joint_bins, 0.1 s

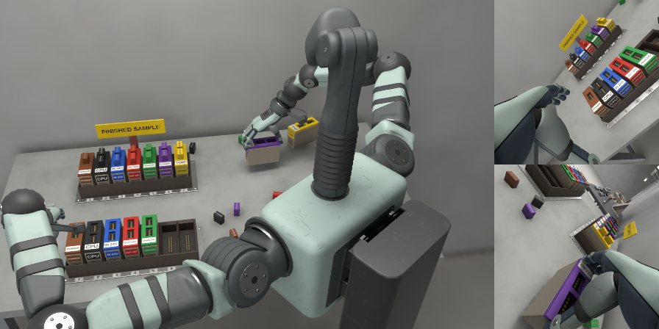R joints 120 58 44 94 32 -28 -105, 515 -284 949, 0 0 -100, 49 87 -1, 81, tips 13 -15 101, 18 94 101, 3 93 104, -10 93 100. L joints 156 80 42 106 66 -17 -89, 455 379 1073, 0 0 -100, -87 50 0, 81, tips 13 27 93, 18 -105 93, 4 -106 95, -11 -106 91. Torso joints 755. Base. Camera -333 558 1873, 57 -52 -64, -68 -74 0

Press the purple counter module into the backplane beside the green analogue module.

128 128 128 128 128 128 128 255 128 128 128 128 128 128 128 128 128 128 128 128 128 128 128 128 128 128 128 255 128 128 128 128 128 128 128 128 128 128 128 128 128 134 133 138
